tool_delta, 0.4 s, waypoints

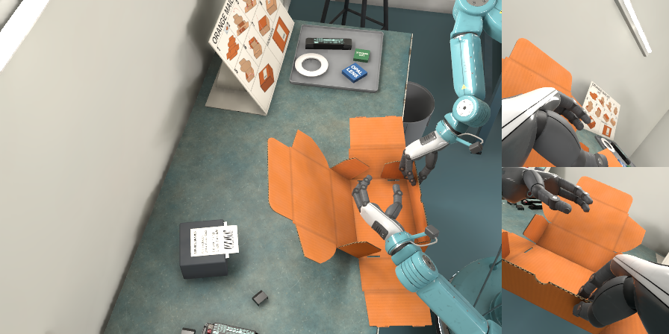R 360 1245 860, -4 94 -34, -100 -2 7, 0, tips 14 40 124, 21 51 124, 2 53 125. L 250 1143 777, 25 7 96, 96 14 -26, 51, tips 15 -14 125, 21 -79 125, 4 -80 125. Base. Camera 2114, -4 80 59, 100 5 0

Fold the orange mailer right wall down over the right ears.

R482495494496499512500t506530485i499483492m503489495 L484493483500500500525t500515500i500485500m500486500 B500500500
